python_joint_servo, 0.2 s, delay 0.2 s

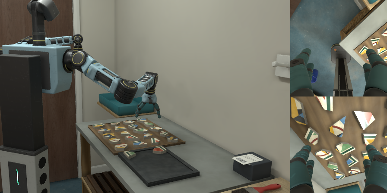R joints -25 60 28 106 -110 89 67, 376 -479 138, 13 11 -99, -42 91 5, 112, tips 19 -66 131, 19 66 131, -19 66 131, -19 -66 131. L joints 100 20 -87 79 -82 97 -30, 511 54 327, 0 0 -100, 0 -100 0, 112, tips 19 66 131, 19 -66 131, -19 -66 131, -19 66 131. Torso joints 831. Base. Camera -1296 -1051 636, 92 32 -22, 34 -94 2
right.servo_j([-0.438, 1.049, 0.481, 1.848, -1.921, 1.547, 1.164])
right.gripper.move(0.112)
right.move_thumb(0.019, -0.066, 0.131)
right.move_index(0.019, 0.066, 0.131)
right.move_middle(-0.019, 0.066, 0.131)
right.move_ring(-0.019, -0.066, 0.131)
left.servo_j([1.740, 0.345, -1.525, 1.380, -1.434, 1.700, -0.523])
left.gripper.move(0.112)
left.move_thumb(0.019, 0.066, 0.131)
left.move_index(0.019, -0.066, 0.131)
left.move_middle(-0.019, -0.066, 0.131)
left.move_ring(-0.019, 0.066, 0.131)
torso.move(0.831)
base.move(0.000, 0.000, 0.000)

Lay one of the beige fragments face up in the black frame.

right.servo_j([-0.666, 0.879, 0.632, 1.733, -2.108, 1.506, 0.891])
left.servo_j([1.739, 0.343, -1.526, 1.372, -1.434, 1.701, -0.529])
